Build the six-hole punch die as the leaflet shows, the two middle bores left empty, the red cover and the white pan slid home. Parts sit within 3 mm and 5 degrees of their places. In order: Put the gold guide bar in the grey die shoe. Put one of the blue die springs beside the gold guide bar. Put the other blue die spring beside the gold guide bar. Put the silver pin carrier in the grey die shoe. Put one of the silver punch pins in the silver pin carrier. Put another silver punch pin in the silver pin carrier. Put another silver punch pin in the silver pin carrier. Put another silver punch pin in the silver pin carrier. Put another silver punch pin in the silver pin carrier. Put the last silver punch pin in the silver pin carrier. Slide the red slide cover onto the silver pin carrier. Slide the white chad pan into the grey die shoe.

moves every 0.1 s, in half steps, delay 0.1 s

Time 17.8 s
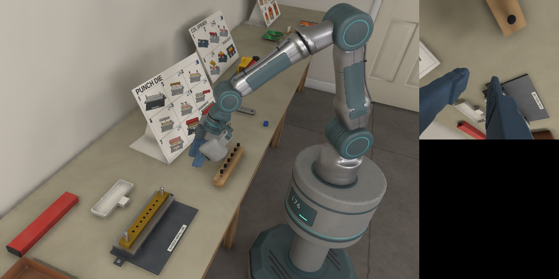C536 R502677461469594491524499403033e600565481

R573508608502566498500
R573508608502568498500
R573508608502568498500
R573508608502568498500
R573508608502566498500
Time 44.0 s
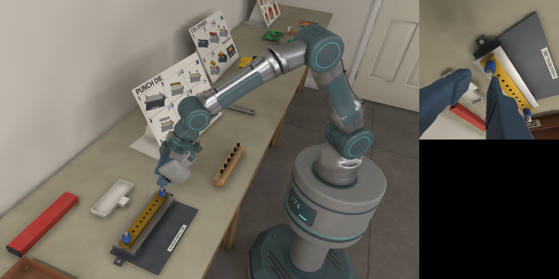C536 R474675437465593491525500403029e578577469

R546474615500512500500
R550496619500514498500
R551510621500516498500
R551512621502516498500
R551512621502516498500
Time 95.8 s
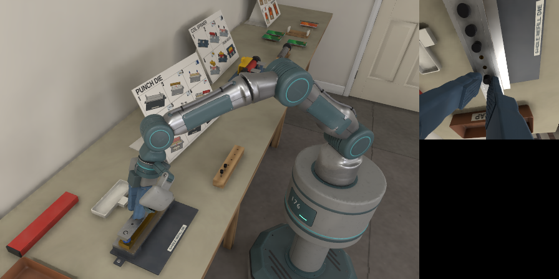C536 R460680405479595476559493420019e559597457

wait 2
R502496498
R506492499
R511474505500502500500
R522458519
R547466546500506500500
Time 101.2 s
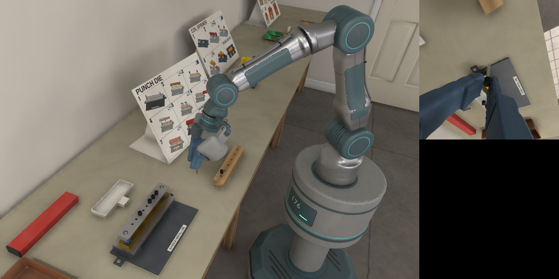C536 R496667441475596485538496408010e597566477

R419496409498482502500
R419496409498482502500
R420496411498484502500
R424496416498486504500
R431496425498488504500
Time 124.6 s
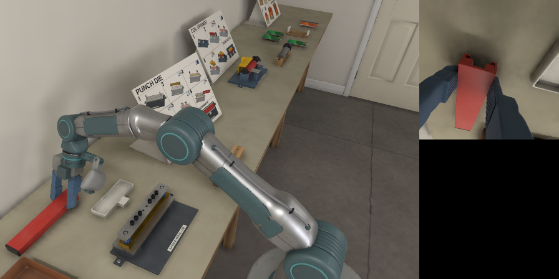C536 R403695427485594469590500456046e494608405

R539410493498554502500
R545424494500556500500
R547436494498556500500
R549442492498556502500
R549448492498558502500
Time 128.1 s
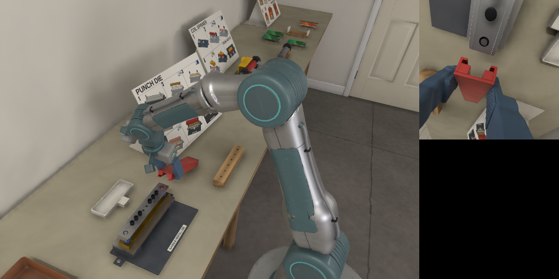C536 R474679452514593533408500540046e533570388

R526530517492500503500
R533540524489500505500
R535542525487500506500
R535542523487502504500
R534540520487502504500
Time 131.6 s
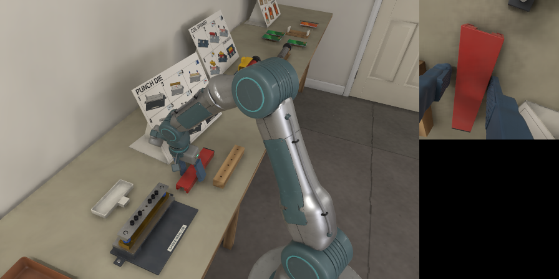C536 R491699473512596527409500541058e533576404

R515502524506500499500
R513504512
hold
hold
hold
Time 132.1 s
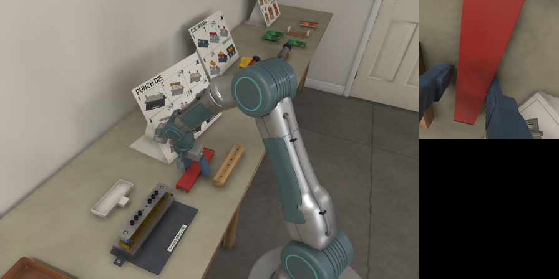C536 R494700479514594531409500541058e533577407

R502500498500500500460
R502500498500500500460
R502500498500500498460
R502500498502500498460
R502500498502500500490
R502500498500500500490
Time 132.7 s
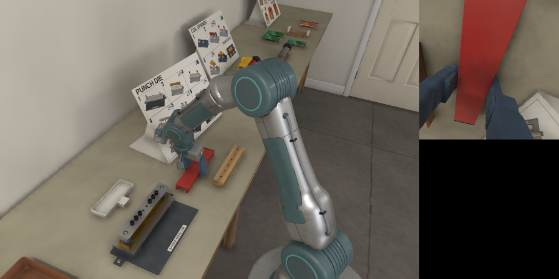C536 R494700479514594531409500541045e533577407

R502500498500500500490
hold
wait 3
R495480493
R487458488
R473440476
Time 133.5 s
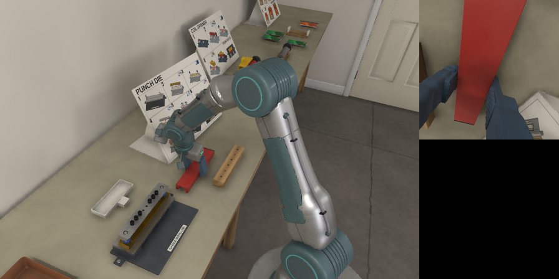C536 R494699479514594531409500541045e533576406

R462434465
R460440465
R467448472
R476464479
R484474484
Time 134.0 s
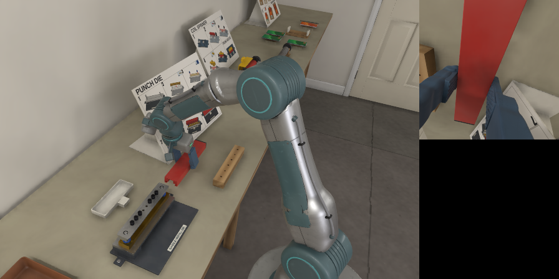C536 R485685472513594531409500541045e535572398

R491484491
hold
hold
hold
R501496494
R499496488
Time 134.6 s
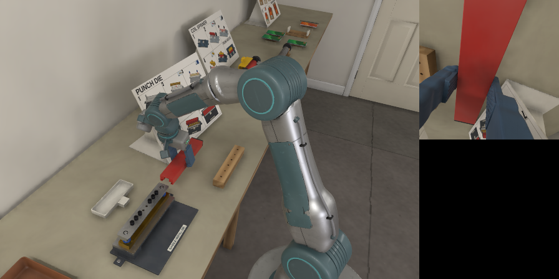C536 R483682470513594531409499541045e535572397

R498496486
R496496487
R495496489
R497494490
R498494488
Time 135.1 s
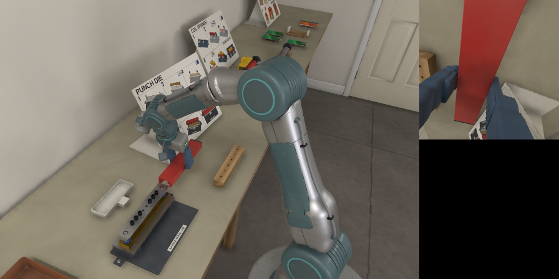C536 R482682467513594531409499541045e535572396

R498494488
R496496487
R497496490
hold
R500494496
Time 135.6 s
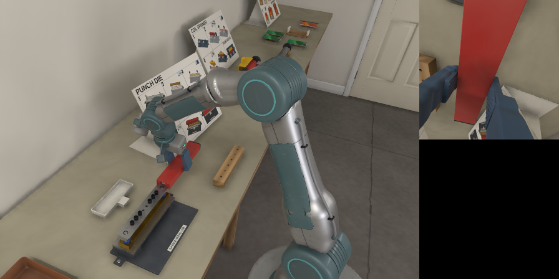C536 R480682465513594531409499541045e534571394

hold
hold
R499496494
R489496472
R480496447
R472494432
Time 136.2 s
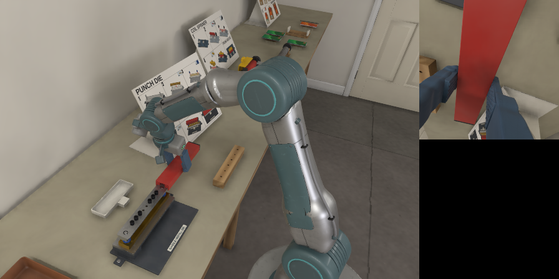C536 R479682462513594531409499541045e534571393

R471494428
R471496426
R471496426
R469496428
R469496428
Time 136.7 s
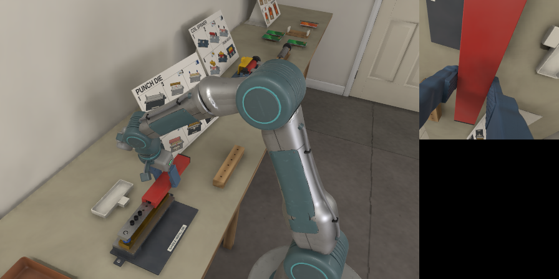C536 R471682444513594532409499541045e532570386

R471496428
R470496430
R472496432
R475496438
R482496453
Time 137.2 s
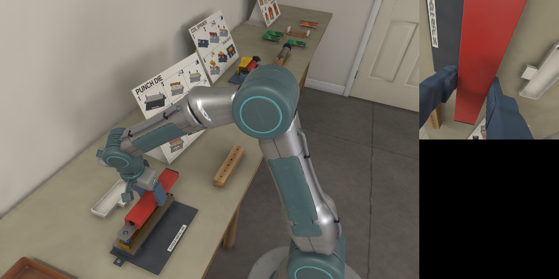C536 R463682425513594532409499541045e529570379

R488496468
R496496483
hold
R502496500
hold
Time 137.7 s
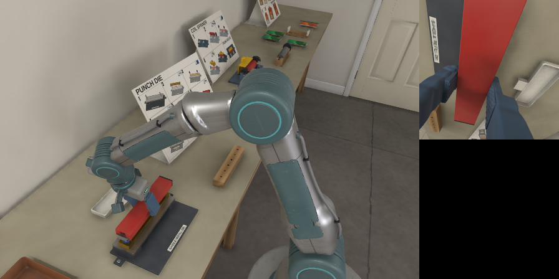C536 R460682417513594531409499541045e528570377

hold
R500496496
R497496490
R498496488
R497496490
R497496490
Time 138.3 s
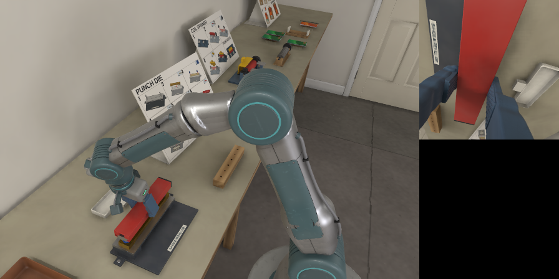C536 R459682416513594531409499541045e527570376

R498496488
R502496500
R502496500
hold
hold
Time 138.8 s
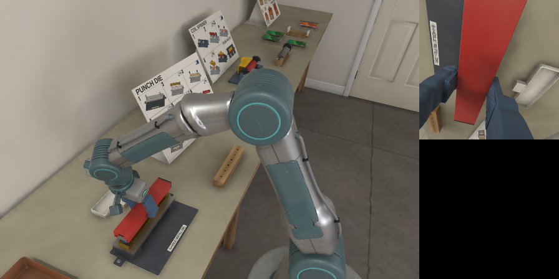C536 R459682415513594531409500541045e527570376

hold
R502498498500500500512
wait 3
R502498500
hold
hold
R500496500
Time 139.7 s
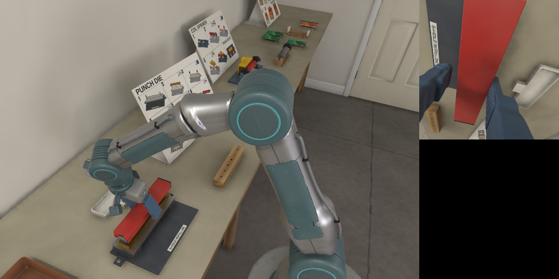C536 R459682415513594531409500540058e527570376

R498490502
R498476502
R500460500500498500500
R500448502498484502500
R495446505494468501500
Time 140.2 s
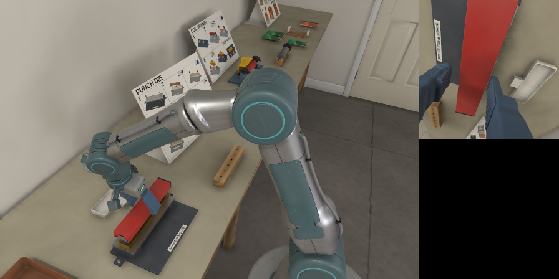C536 R458676415513594531408500538058e529570376

R484452518490448501500
R470464531488434501490
R465484536486428500500
R467504536486426500500
R470518533486426498500
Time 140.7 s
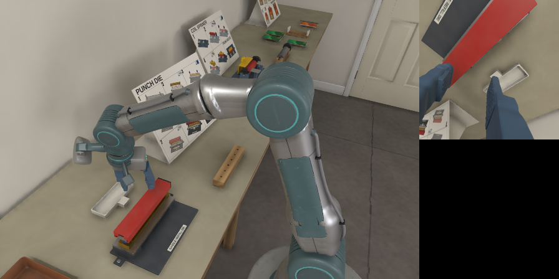C536 R451668422497597523401501484049e535567377

R474528529489426495500
R477536523489426493500
R484544518489426493500
R491550511491432493500
R495552505493440491500
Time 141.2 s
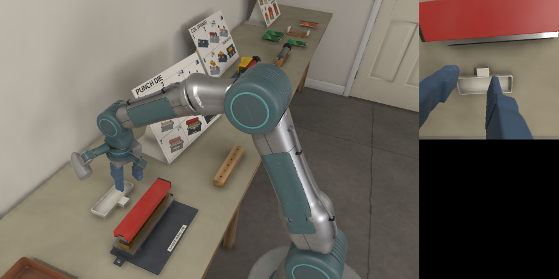C536 R445678429492599507435500424048e527572386

R500542502497456494500
R502530500499472496500
R502512498
R502502498500496500500
hold
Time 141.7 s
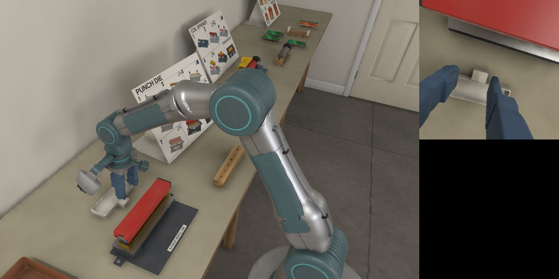C536 R444687429495600502460500409048e521577391

hold
R500522498
R498546498
R498554498
R502546500
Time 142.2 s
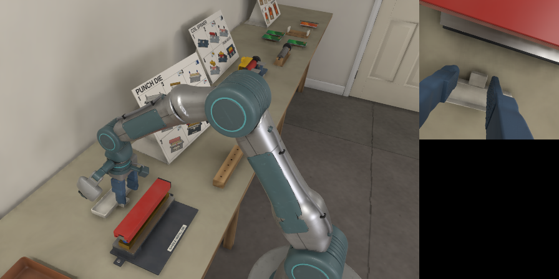C536 R444693429495600502460500408048e519578391

R504536502
R504524502
R504510500
R502500500
hold
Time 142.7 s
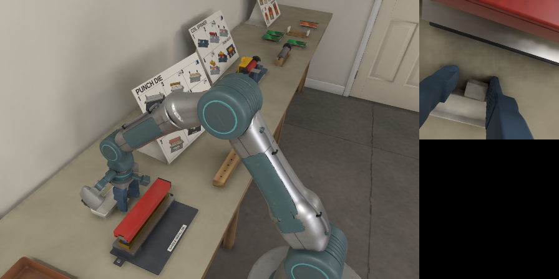C536 R444701430495600502460500408048e515581393

R502498500500500500460
R502498498500500500460
R502496498500500500460
R500496498500500500469
hold
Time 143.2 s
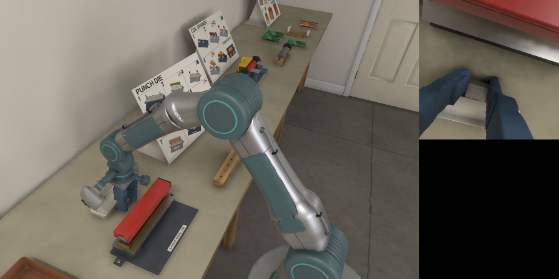C536 R444701430495600502460500408031e515581394

hold
hold
R502468498
R506436497
R520408486
R537398474
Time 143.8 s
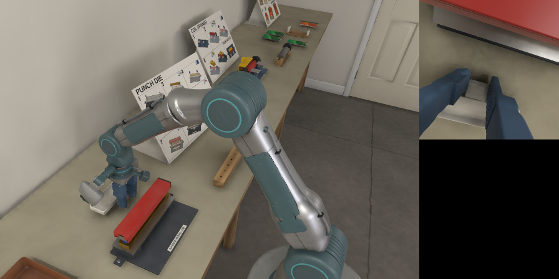C536 R444694430495600502460500408031e518579392

R560402459
R579420445
R593442435
R602458428
R606474427498502498500
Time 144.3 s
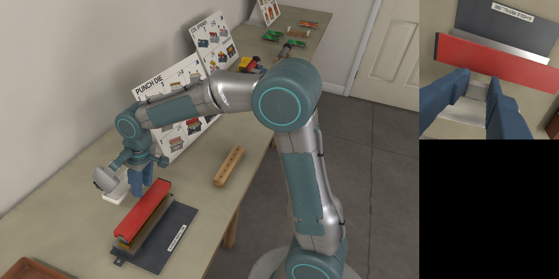C536 R461672418494600503460500408031e541565380

R606488427
R597522433
R584554442
R555580461
R529590479
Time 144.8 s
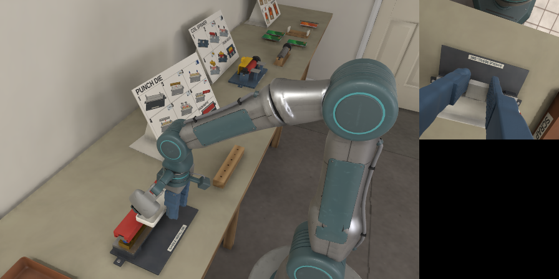C536 R488675399495600503459500409031e564560368

R511584493
R504566499
R504544499
R504528499
R502512498
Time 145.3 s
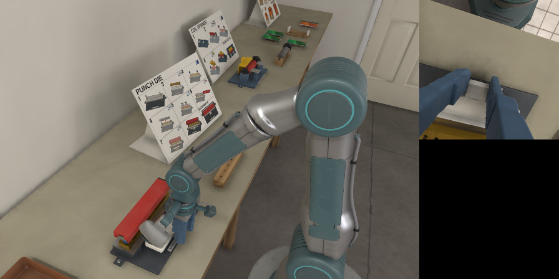C536 R491695397496600502459500409031e553562372

hold
R502498500
R502498500
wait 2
R500500500
R500504502500498500500
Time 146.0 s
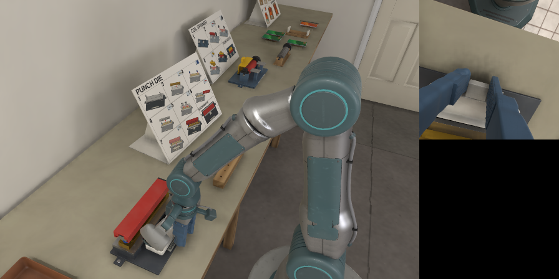C536 R491697397496600502459500409031e552562373

R500506504
R500506504498498502500
R498504504498498502500
R495504505
R493502505
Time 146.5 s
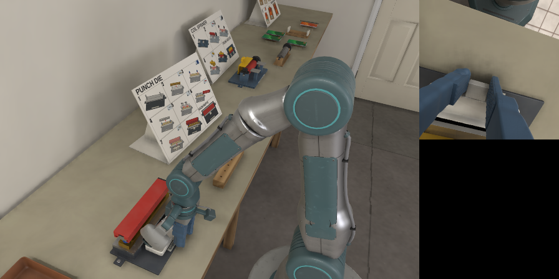C536 R491699398495600501461499408031e550562374

R492500503
R492498503
R492498503
R491498505
R491498505
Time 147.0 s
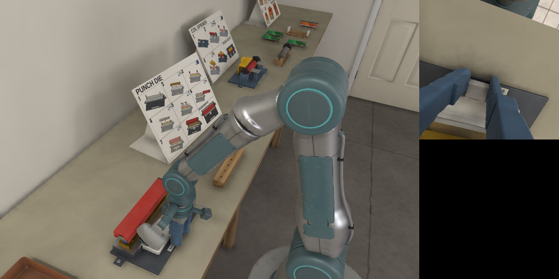C536 R488700399495600501461499408031e547563375

R492498503
R492498503
R492498503
R491498505
R492498503
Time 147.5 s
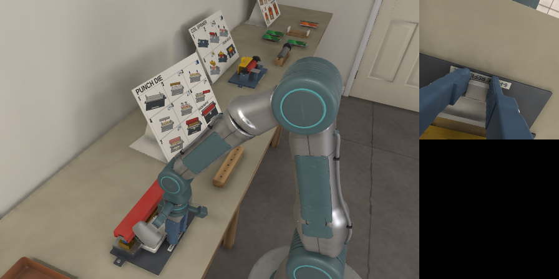C536 R485700400495600501461499408031e545564376

R492498503
R492498503
R493498505
R493498505
R492498503
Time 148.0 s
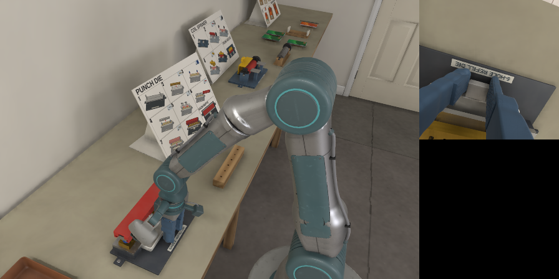C536 R483700402495600501461499408031e543564377

R490498503
R492498503
R492498503
R491498505
R491498505
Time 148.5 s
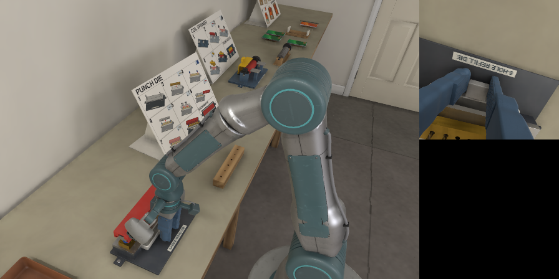C536 R480700403495600501461499408031e541565378

R492498503
R492498503
R492498503
R491498505
R491498505
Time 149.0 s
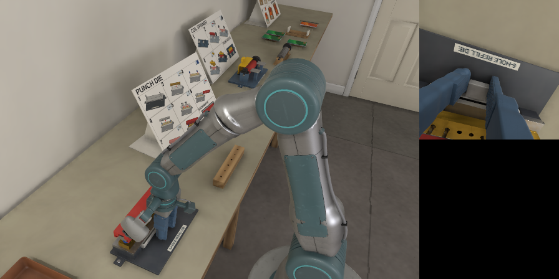C536 R477700404495600501461499408031e539566379

R494498503
hold
hold
R502498500500500500500
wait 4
R500498498500500500517
hold
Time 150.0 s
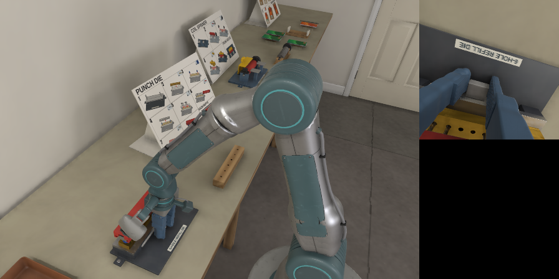C536 R476700405496600501460499408031e538566379

hold
R502498500
hold
hold
R502496496
R505492493
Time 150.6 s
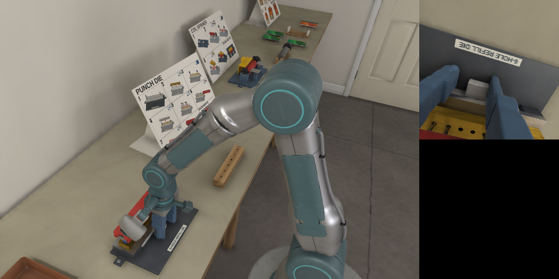C536 R476700405496600501460499408048e538566379

R509480491
R515462492
R524444489
R534432486
R536430484
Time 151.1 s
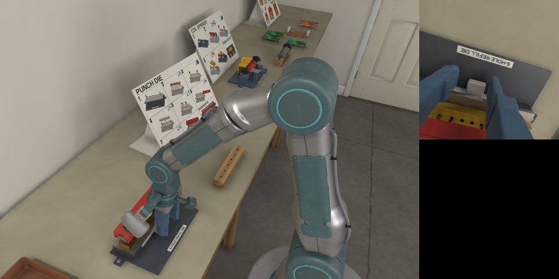C536 R479692402495600501460499408048e546563375

R532440486
R526454489
R517466492
R511478495
hold
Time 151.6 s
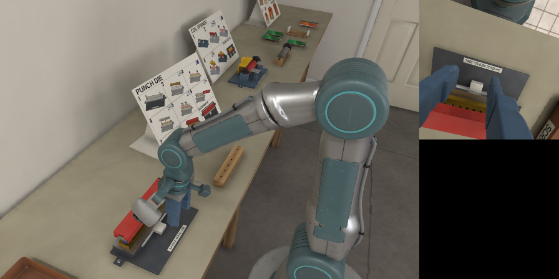C536 R487678399495600501460499408048e561560369

R502498498
hold
hold
hold
hold
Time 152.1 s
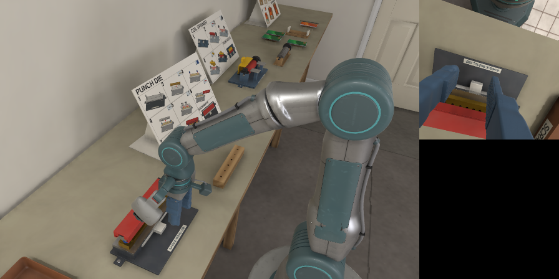C536 R487677399496600501460499408048e562560369

hold
hold
hold
hold
hold
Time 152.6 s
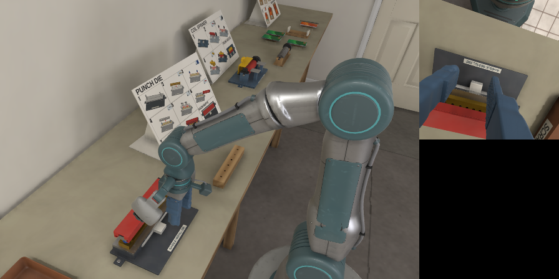C536 R487677399496600501460499408048e562560369

done
